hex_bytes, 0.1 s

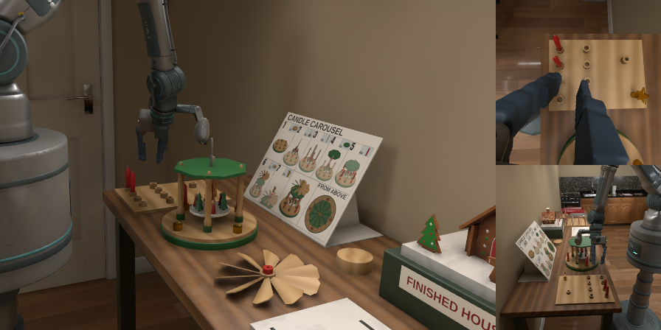R -245 347 1377, -17 90 41, 97 9 21, 29. Base. Camera 481, 1 25 97, 100 -5 0

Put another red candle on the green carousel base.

81378C8507F586F7ADAEB800800800
